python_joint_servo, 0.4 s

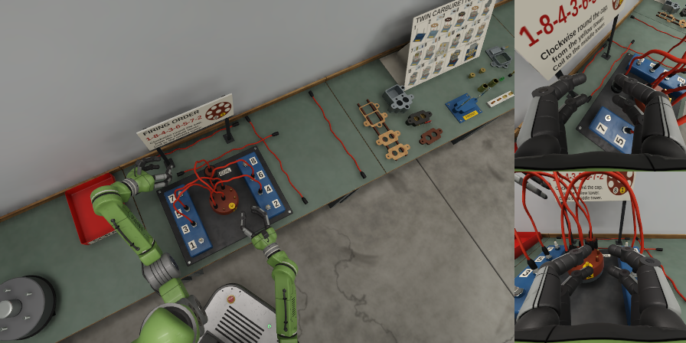R joints -35 -26 64 70 59 -46 58, 484 234 186, 44 88 -17, 90 -45 0, 23, tips 19 -19 147, 18 19 147, -18 19 147, -18 -19 147. L joints 67 3 68 65 97 -131 100, 439 580 276, 79 -2 -62, 2 -100 7, 40, tips 19 28 146, 18 -28 146, -18 -28 147, -18 28 147. Torso joints 621. Base. Camera 289 109 1354, 29 15 -95, 54 -84 3
right.servo_j([-0.619, -0.452, 1.120, 1.229, 1.022, -0.807, 1.005])
right.gripper.move(0.023)
right.move_thumb(0.019, -0.019, 0.147)
right.move_index(0.018, 0.019, 0.147)
right.move_middle(-0.018, 0.019, 0.147)
right.move_ring(-0.018, -0.019, 0.147)
left.servo_j([1.178, 0.052, 1.183, 1.135, 1.697, -2.290, 1.753])
left.gripper.move(0.040)
left.move_thumb(0.019, 0.028, 0.146)
left.move_index(0.018, -0.028, 0.146)
left.move_middle(-0.018, -0.028, 0.147)
left.move_ring(-0.018, 0.028, 0.147)
torso.move(0.621)
base.move(0.000, 0.000, 0.000)

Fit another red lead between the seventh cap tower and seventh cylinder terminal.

right.gripper.move(0.022)
right.move_index(0.018, 0.020, 0.146)
right.move_ring(-0.018, -0.020, 0.146)
left.servo_j([1.221, 0.160, 0.960, 1.088, 1.439, -2.068, 1.527])
left.gripper.move(0.041)
